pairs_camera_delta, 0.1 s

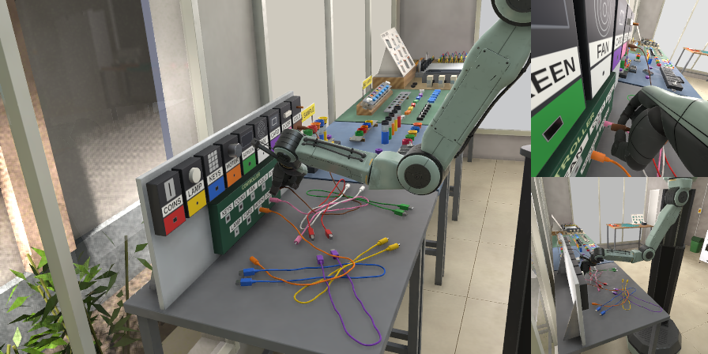R 36 44 1517, -32 78 54, 49 -35 80, 0, tips 20 42 128, 24 68 131, 8 54 74, -14 52 66. Base. Camera 1550, -8 -93 -36

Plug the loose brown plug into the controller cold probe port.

position x=-1 y=+0 z=+1 rotation rx=+1.0 ry=+0.0 rz=+1.2 grip=-1 thumb thumb_x=+3 thumb_y=+10 thumb_z=-4 index index_x=+1 index_y=-10 index_z=-5 middle middle_x=+0 middle_y=+0 middle_z=+0 ring ring_x=+0 ring_y=+0 ring_z=+1 | base forward=+0 left=+0 turn_left=+0.0
